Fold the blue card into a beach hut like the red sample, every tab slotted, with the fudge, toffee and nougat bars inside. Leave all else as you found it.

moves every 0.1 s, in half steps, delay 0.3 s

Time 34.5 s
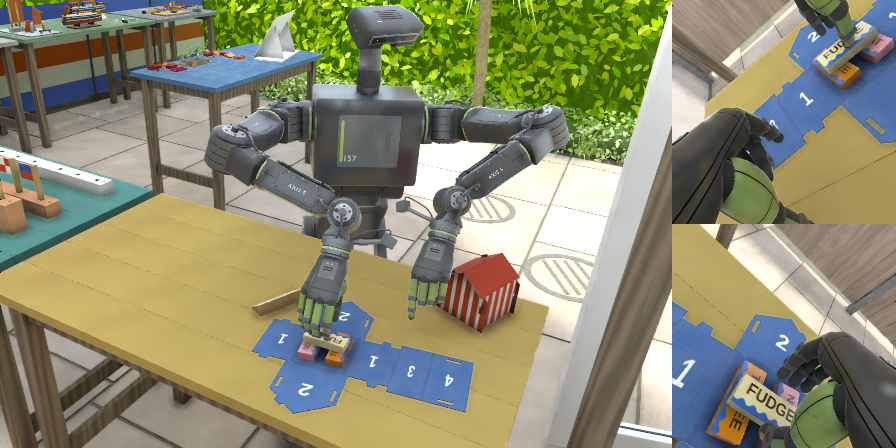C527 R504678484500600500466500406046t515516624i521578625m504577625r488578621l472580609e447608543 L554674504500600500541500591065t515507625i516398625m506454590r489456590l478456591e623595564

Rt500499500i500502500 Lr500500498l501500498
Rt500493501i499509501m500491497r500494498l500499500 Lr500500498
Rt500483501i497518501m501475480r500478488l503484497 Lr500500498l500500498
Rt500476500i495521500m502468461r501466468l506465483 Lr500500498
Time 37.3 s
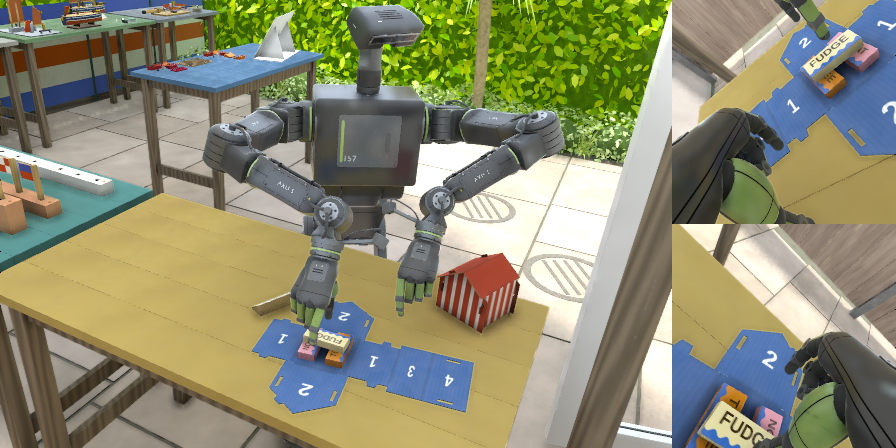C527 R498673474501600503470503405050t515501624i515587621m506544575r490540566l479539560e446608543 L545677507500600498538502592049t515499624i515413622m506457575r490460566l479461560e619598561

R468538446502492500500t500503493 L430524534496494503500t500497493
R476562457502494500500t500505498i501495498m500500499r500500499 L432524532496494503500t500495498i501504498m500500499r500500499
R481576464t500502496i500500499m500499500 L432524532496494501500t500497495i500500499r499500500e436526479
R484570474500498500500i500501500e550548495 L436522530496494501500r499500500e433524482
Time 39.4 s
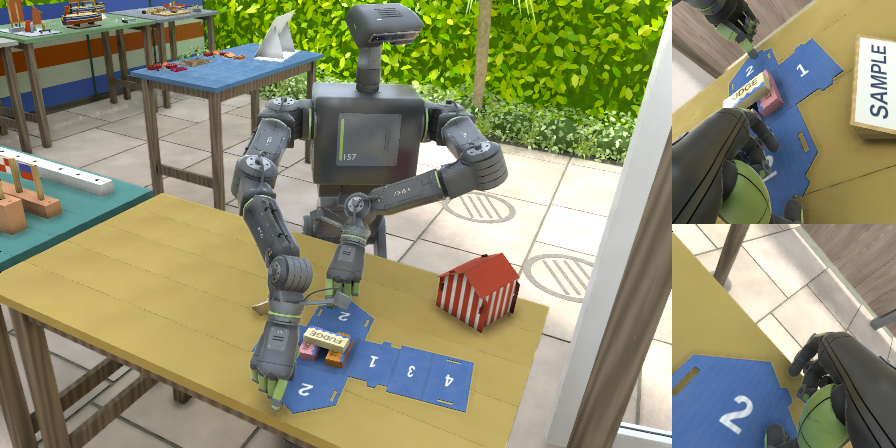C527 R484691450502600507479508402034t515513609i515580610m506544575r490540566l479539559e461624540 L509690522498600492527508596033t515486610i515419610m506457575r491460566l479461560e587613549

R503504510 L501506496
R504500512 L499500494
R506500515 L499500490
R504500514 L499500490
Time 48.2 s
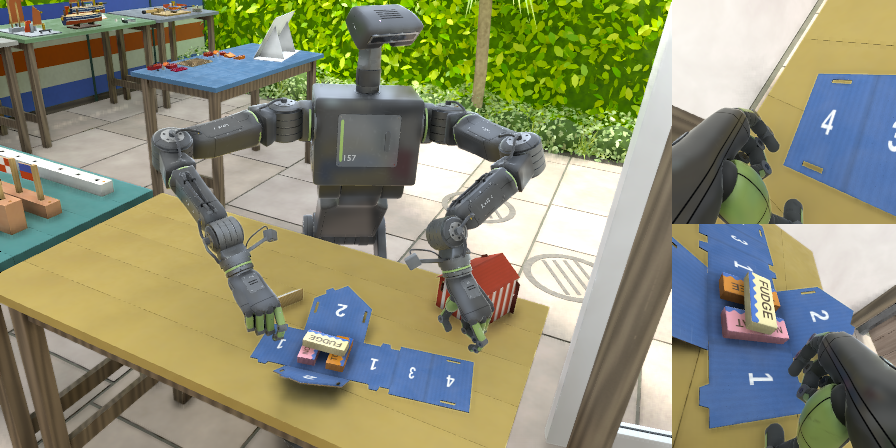C527 R472690489506600494567492427034t515513609i515581611m506544575r490540566l479539559e410620567 L573684482495600505442493581033t515486610i515419610m506457575r491460566l479461560e610608555

L502504502
hold
L502498502
R502500502 L500500502
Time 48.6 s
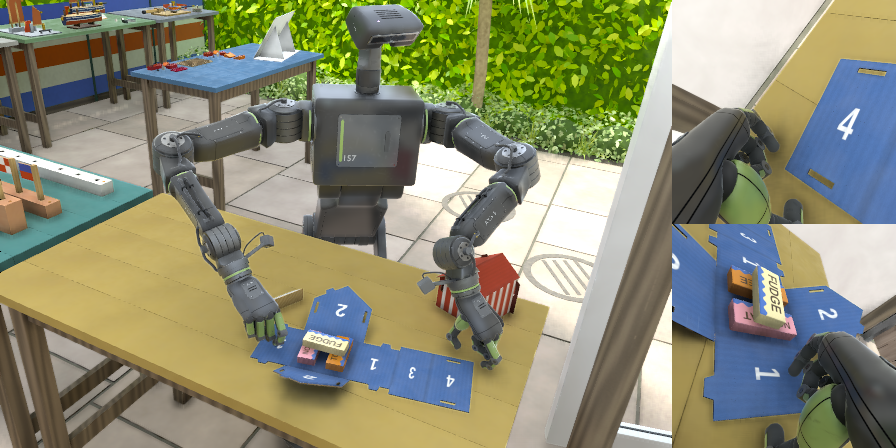C527 R472692489506600494570491429034t515513609i515581611m506544575r490540566l479539559e411622567 L578691480494600506432492573033t515486610i515419610m506457575r491460566l479461560e608615554

R508508503 L492506501
R513516504 L486512502
R510514503 L486510504
R508504501 L493504505
R510502501 L493502505
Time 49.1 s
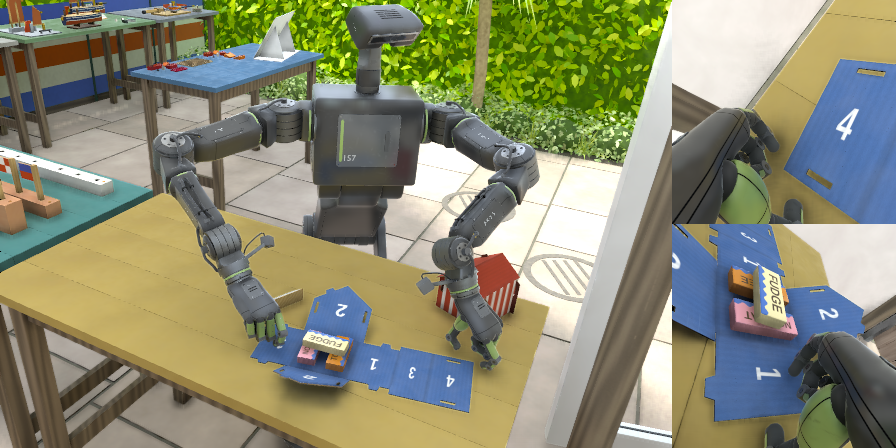C527 R472693489506600494570491429034t515513609i515581611m506544575r490540566l479539559e411622566 L578692480495600506432492573033t515486610i515419610m506457575r491460566l479461560e607615554

R514502498 L491500505i500501501
R514502498 L489500506
R510500501t501500501 L490498503
R508494501 L492494503
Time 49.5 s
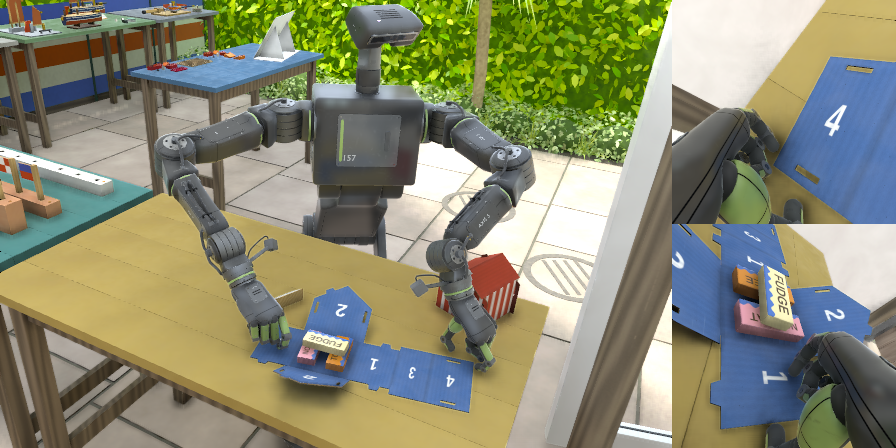C527 R474694489506600494570491429034t515513609i515581611m506544575r490540566l479539559e412623565 L575693480495600505432493573034t515486610i515419610m506457575r491460566l479461560e605616553

R508488501 L496490503i501504500
R508478501t502502500 L496480503
R508468501t503502499e500484498 L494472503i501506499
R510462501t503503499e501480496 L491466505
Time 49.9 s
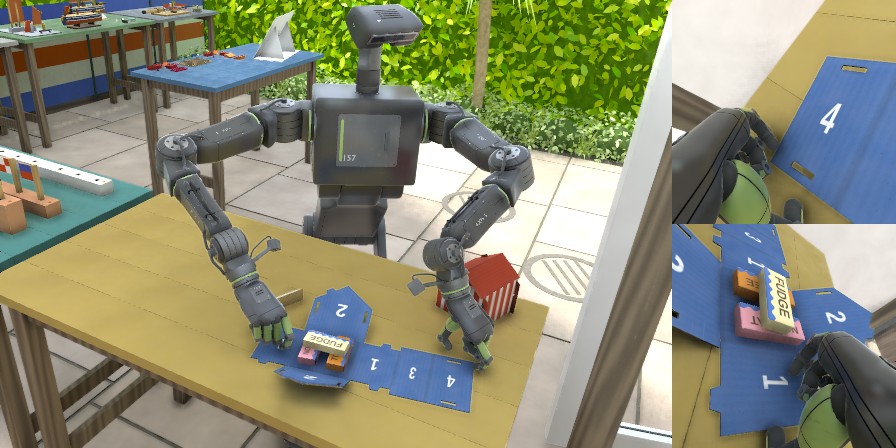C527 R475694489505600494570492429035t514512610i515581611m506544575r490540566l479539559e413623564 L574693481495600505432493573035t515486610i515417611m506457575r491460566l479461560e605616553

R514462500 L489466506i501507499e496480499
R516466500 L485468506i502508498e496480501
R518470497t504503499 L485472506i502509498e494482499
R516478500t504503498 L485482506i502509498
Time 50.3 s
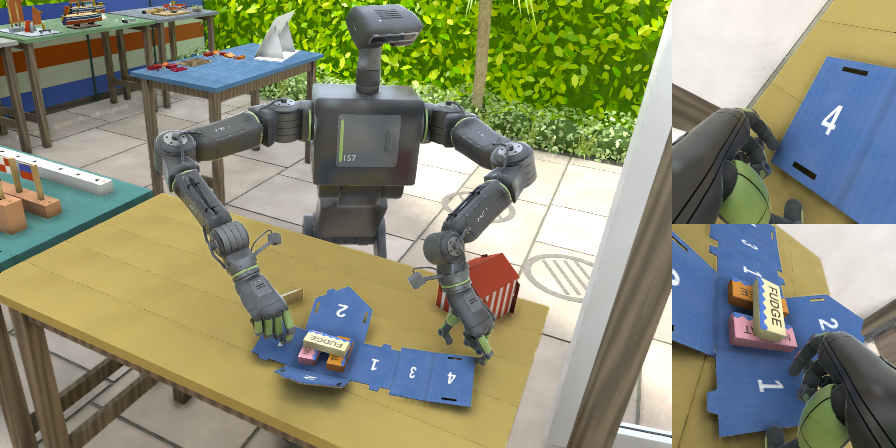C527 R476689488506600494570492429035t514512610i515581611m506544575r490540566l479539559e412620565 L574688481495600505432493573035t516486610i515416611m506457575r491460566l479461560e605613553

R514484500t504503498 L488488504i502509498
R507502503 L496504503
R497516505 L504516501i501508499
R489524506 L512526500
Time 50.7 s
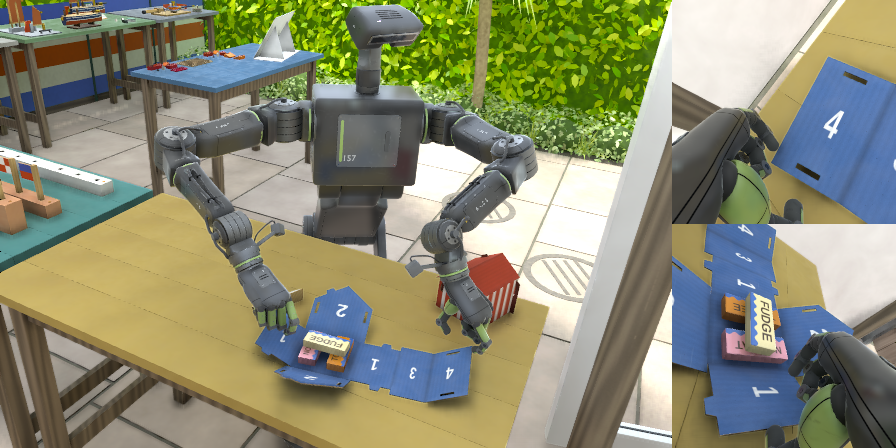C527 R477684488506600494570492429034t515513610i515581611m506544575r490540566l479539559e413618564 L572683481495600505432493573034t516486610i515418610m506457575r491460566l479461560e605610553

R487526506t504502500 L516528498i501508500
R485526508 L516528498
R487524508 L514524500
R491514505t499499501 L510514503i501502500
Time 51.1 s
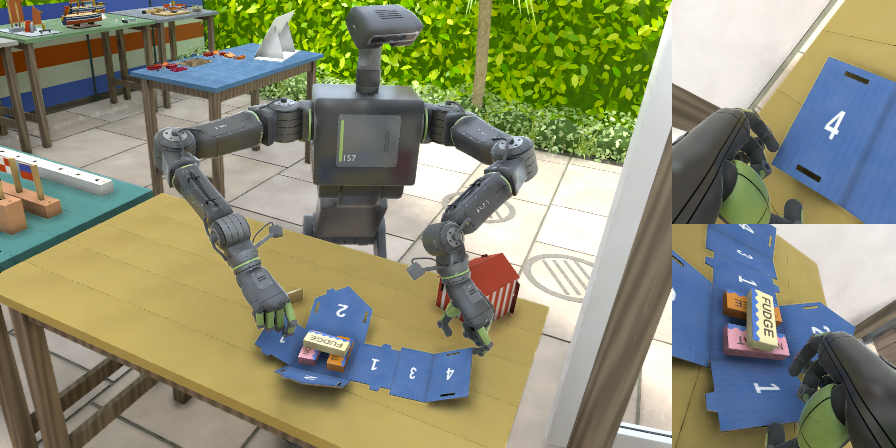C527 R476686488506600494570492429033t516514609i515581611m506544575r490540566l479539559e412619565 L573685481495600505432493573033t515486610i515420610m506457575r491460566l479461560e605611553

Rt497498501 Li500497500
Li499494501
Li499494501
R500500502t500504497i501494497 L502498502
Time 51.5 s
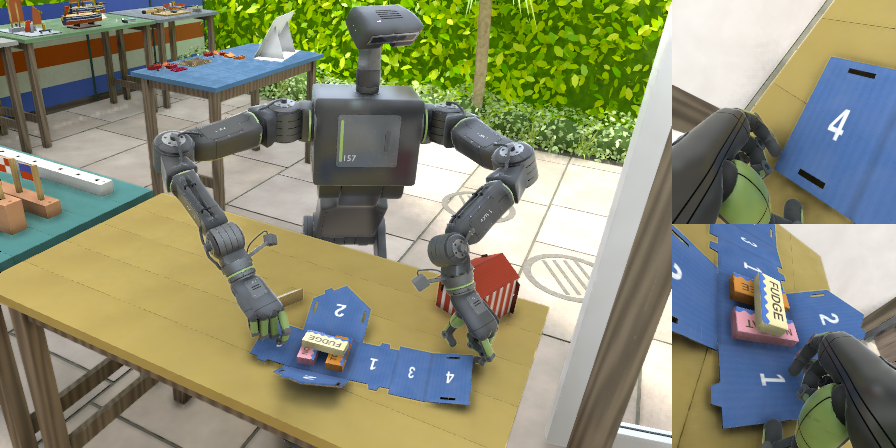C527 R473691489506600494570491429032t519515609i515581611m506544575r490540566l479539559e411621566 L576690480495600506432492573030t515486610i516427610m506457575r491460566l479461560e606614553

R496506503498498498500t501511497i502488497 L499506504
R494510503495498497500t501511498 L493512507500498500500
R496508503495498495500t501506499 L487508508
R505500503495500495500t500499499i500498499 L487500506
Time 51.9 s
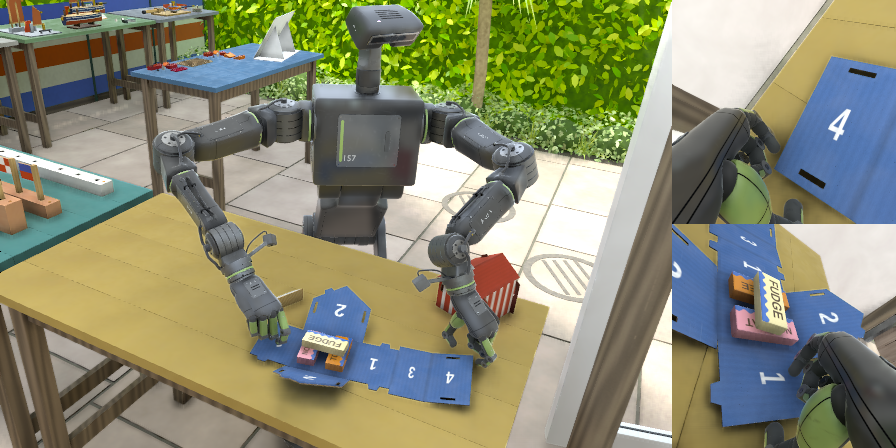C527 R473691489506600494570491429033t516514609i515580611m506544575r490540566l479539559e411621566 L576690480495600506433492573033t515486610i516421611m506457575r491460566l479461560e606614553

R505490505495500495500t500499499i500498499m500500498r500500499l500500499 L489492506
R505480505495500497500t500501499i500497499r500500498l500500498 L493484505
R505470505495500497500t500503499i500496499m500500497 L493474505
R508460503495500495500t501504499i501495499r500500498l500501498 L489464506
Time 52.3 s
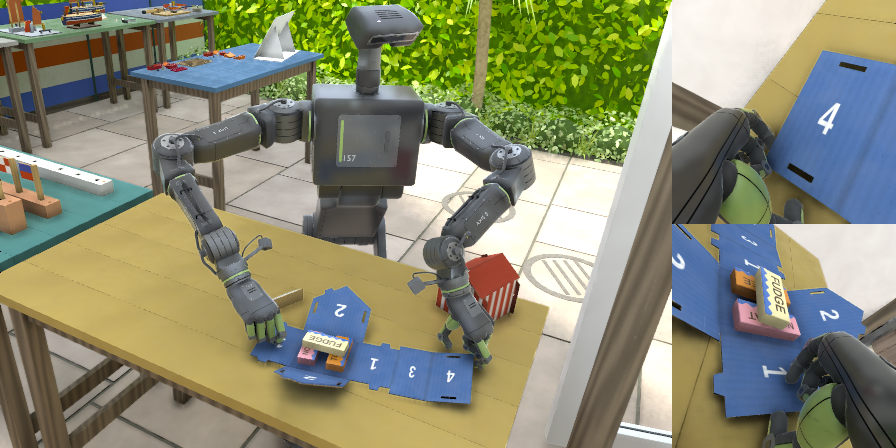C527 R472694489510599491570487430018t517523607i517569608m506544575r490540566l479539559e410623568 L574692481495600506432492573033t516486610i515420611m506457575r491460566l479461560e605615553

R514456500495500495500t501505499i501495499m500500498 L483442507e494468499
R520458499493500495500t501505499i501496499r500501498 L475420510e490450499
R526460498491500491500t500501501i499504502m500500502r500500502l500500502 L465406511
R530462496488500488500i499505502m500499503r500500502l500500502 L456402515m500500499
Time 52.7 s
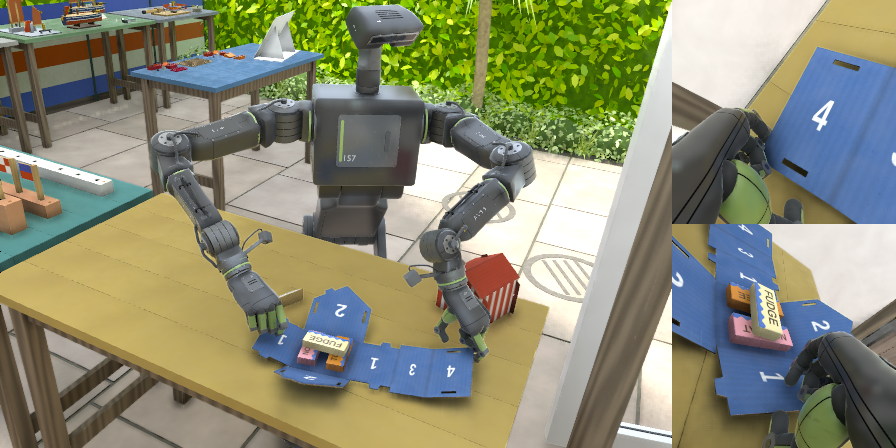C527 R473689490512599488570483430016t516524606i518566607m506544572r490540564l479539558e408622570 L572688482495600506432492573033t516486610i515420611m506457575r491460566l479461560e605613553

R532466495486500486500t500499502r500499503 L448406516i500500499
R534470495484500486500m500500502r500500502l500500501 L438412517i500501499
R536474495484500486500e503500495 L430420520m500499500e451460497
R536480495486500484500t501500500e507500491 L423426523i500503499m500499501e443460498
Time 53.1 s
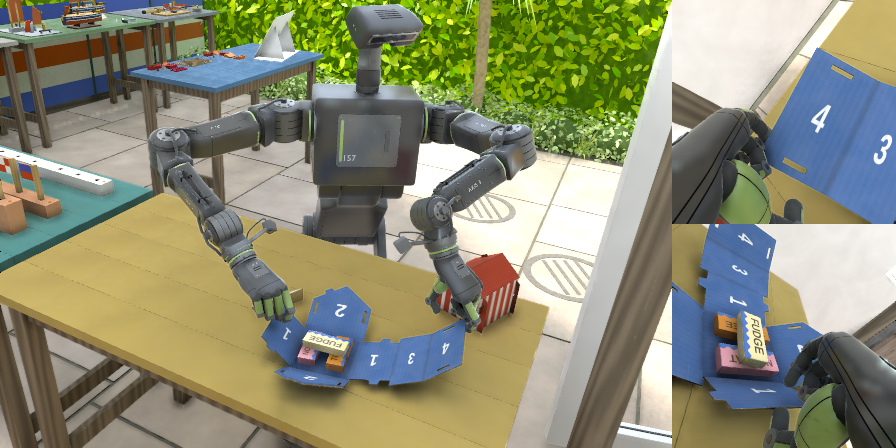C527 R478680488519596481568473432013t517527606i518566608m506543572r490540564l478540558e408621570 L564669484495600505432492573034t516486610i515419611m506457574r491460566l479461560e602602553

R536484495486500484500l501499501e507506491 L419436524e437468499
R534490495486502488500e507510491 L415446525i500503499
R528500498498504498500e512520488 L419458524
R520508497509510509500 L430468522m500500501e443504496
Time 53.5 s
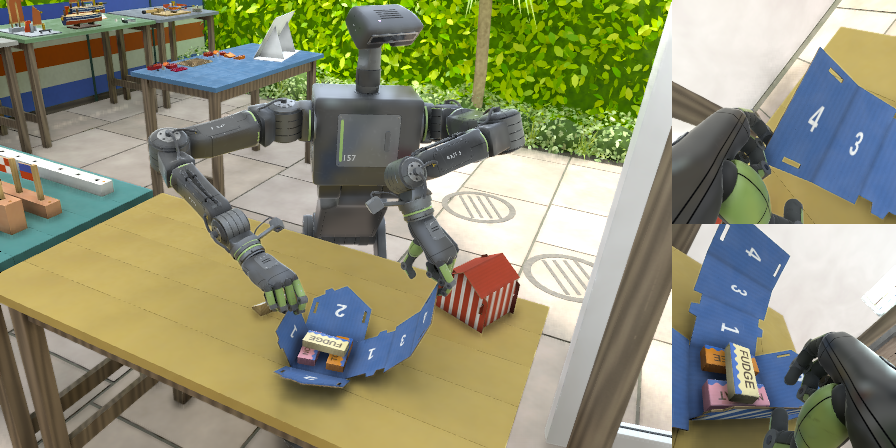C527 R486674486530591471564458436014t517526607i517567608m506543574r490540566l478540559e408621570 L549652487495600506432492573034t516486610i515418610m506456573r491460566l479461560e593593553

R512512496518516514500t500501499 L479490509498500502500e487518494
R506508497520520515500 L541514492497498505500i500501500
R504504497521522517500 L584530482493496505500
R502504498523524517500 L594540482493496507500i500500501
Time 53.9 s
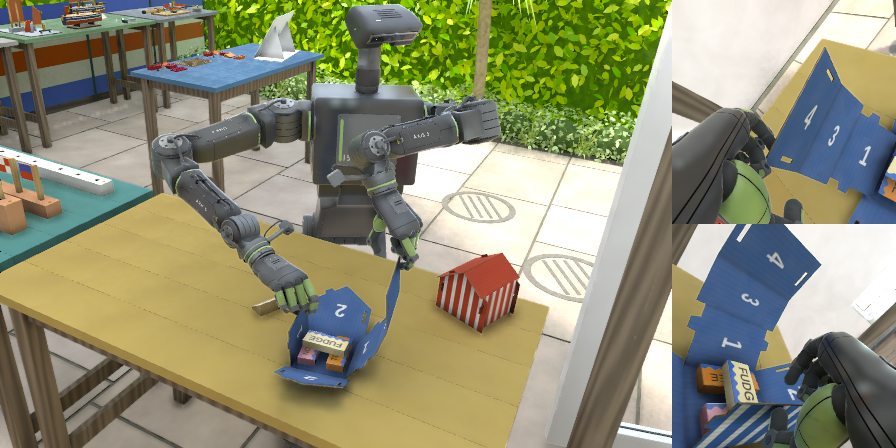C527 R491675485530590468561456435014t517526607i517567608m506543574r490540566l479539560e410624568 L531642492495600506432492573033t515486610i515420610m506456574r491460566l479461560e580590553

R500502498520522515500 L589548485491496509500i500499501
R496504499518520514500 L585556486489496510500
R496508501514514510500 L577566489489494510500m500501500e571532514
R498512502 L572572494487492510500
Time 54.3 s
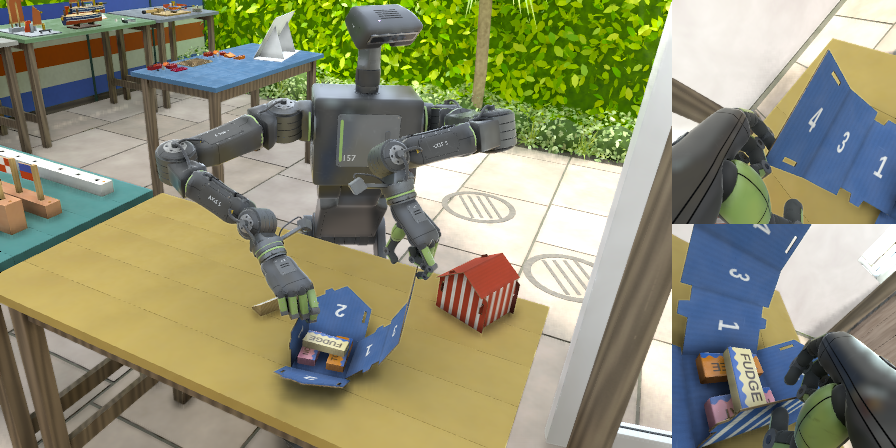C527 R491677484515597479554474420013t517527606i517567608m506543574r490540566l479539560e414625563 L544648489491600502431493572033t515486610i515421610m506456575r491460566l479461560e593594552

R501510504 L563574501485490510500
L554580508484486512500m500500499
R501508504 L517572522480482513500
Rm500500502 L472556541477478511500
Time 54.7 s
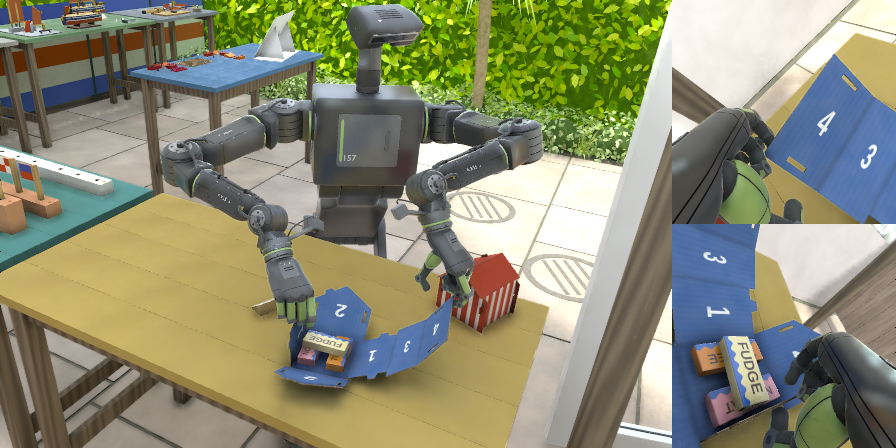C527 R490678484507599487547486413013t517527606i517567608m506543573r490540566l479539560e417624560 L561662486484598493428494569033t515486610i515420611m506457575r491460566l479461560e609602555

L442548547476482514500e480534489
Rt501501501e502506500 L435548540474488516500e476538487
Rm500500503 L442546531472494516500e478544491
L451542523474498516500e483558496
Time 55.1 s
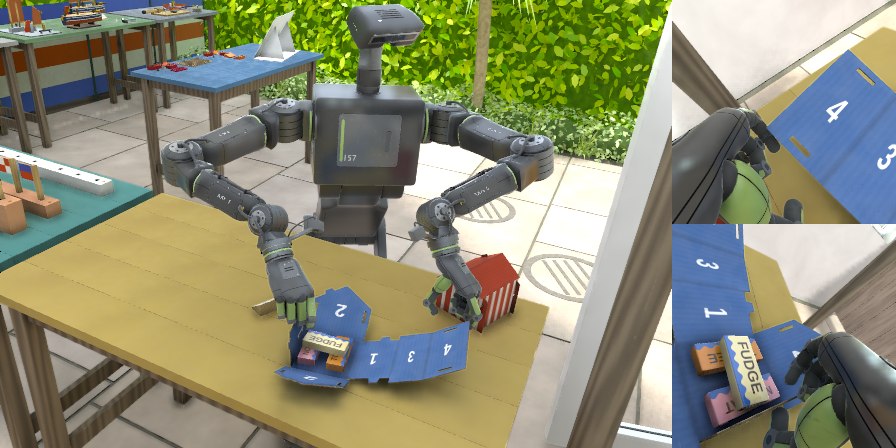C527 R490678484507599487547486413014t517527606i517567608m506544573r490540566l479539560e417625560 L565677489478595477420496560033t515486610i515420611m506457574r491460566l479461560e616611557

L470528515482500513500e492550501
L489510506
Rt500500499m500500504
hold
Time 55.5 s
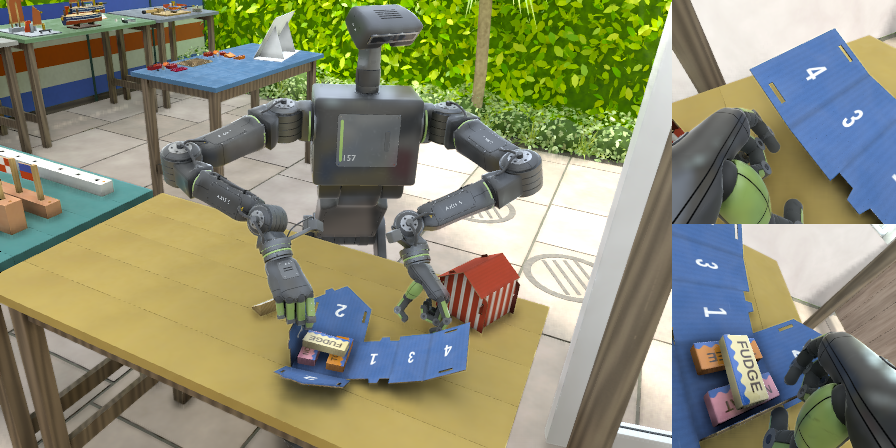C527 R489678484507599487547485413013t517527607i517567608m506543573r490540566l479539560e417625560 L551687495470585458417499556033t515486610i515420611m506457574r491460566l479461560e611621556

L500498500t500501502i500498503
R503510504 L495500497496504503500t500505510i499491514e500512502
R505510503 L489504492491508505500t499509514i500493513e509530509
R507510503 L486508488487510508500e510544513
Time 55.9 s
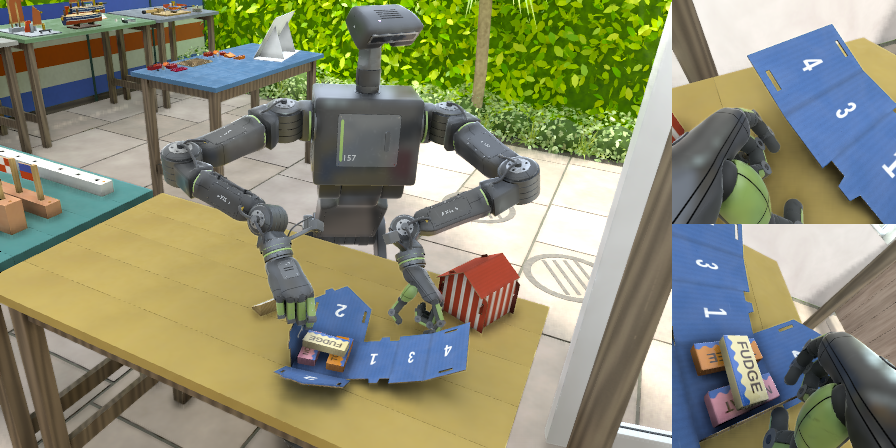C527 R490678484507599487547485413013t517527606i517567608m506543574r490540566l479539560e417625560 L550688496467583455417498556033t515486610i515420611m506457574r491460566l479461560e611624556

R507512503 L484508486485510508500t501505505i500498502e506548513
L485500492489516508500i500498501e514538516
L482490501495526505500e525524519
L480484505496532501500
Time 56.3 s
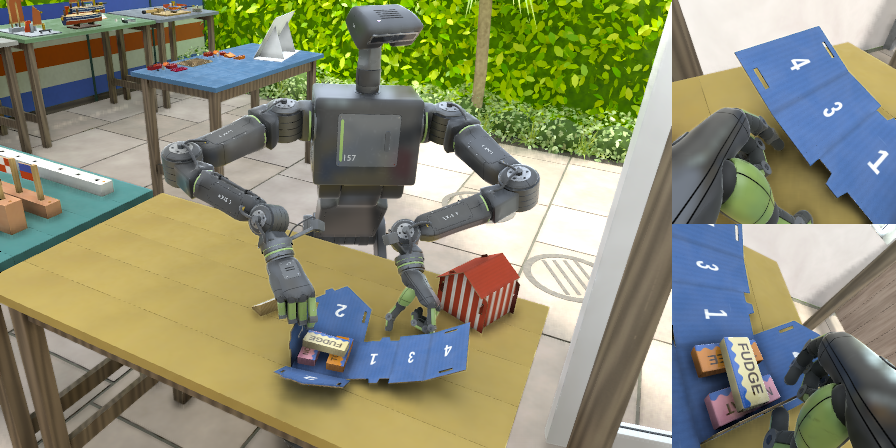C527 R490678484507599487547485413013t517527606i517567608m506543574r490540566l479539560e418625560 L547689493461578451421499561046t515495623i515412624m506457574r491460566l479461560e612629557

Rt501500500 L479484505494536499500t499501500
L477486505491538495500
L479490507491536493500
L479492507488534490500
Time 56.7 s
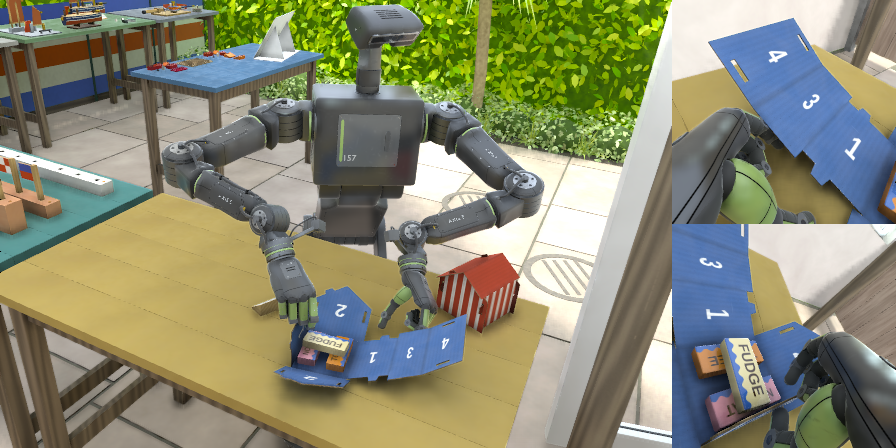C527 R491678484507599487547485413013t517527606i517567608m506543574r490540566l479539560e418625560 L542688493451575456434501575048t516496624i515410625m506457574r491460566l479461560e616635561

L479494507486532488500
L479494509486532488500e504488499
Rt502500500m500501504 L479494509486532488500e502486498
L479494509484532486500e502488498
